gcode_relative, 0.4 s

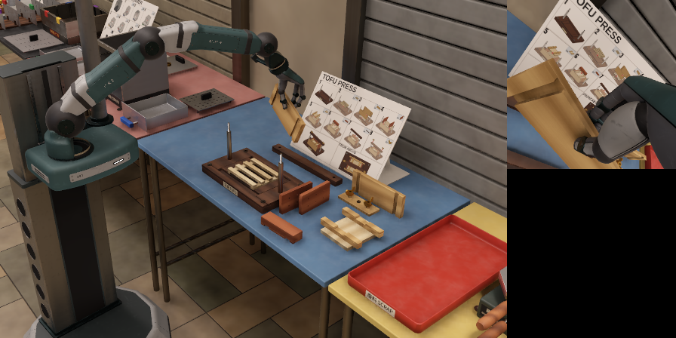R 364 643 1084, 5 -15 -99, 30 94 -13, 11, tips 15 32 124, 21 57 126, 4 58 125. Base. Camera 1703 -726 1965, -64 58 -51, 67 74 -1

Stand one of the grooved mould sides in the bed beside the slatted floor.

G91 G1 X-1.1 Y-17.1 Z-11.3 A-4.0 B7.9 C-12.8 S0.0
